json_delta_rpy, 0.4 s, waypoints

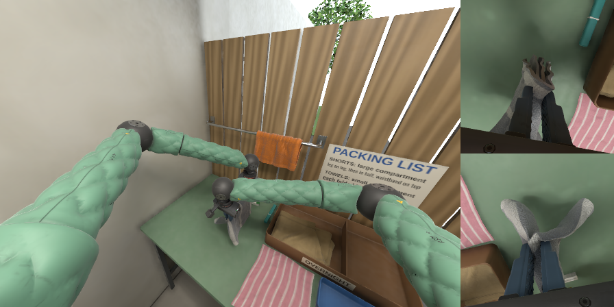R 643 155 222, 20 -6 -98, 34 94 1, 10. L 817 92 221, 0 0 -100, -34 -94 -1, 12. Base. Camera 157 26 819, 86 22 -46, 25 -97 0

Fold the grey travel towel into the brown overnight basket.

{"right": {"position": {"x": -7.1, "y": -38.8, "z": 36.8}, "rotation": {"roll": -0.1, "pitch": 0.1, "yaw": -0.1}, "grip": 0.05}, "left": {"position": {"x": -7.2, "y": -39.2, "z": 36.9}, "rotation": {"roll": 0.0, "pitch": 0.1, "yaw": 0.0}, "grip": 0.06}}
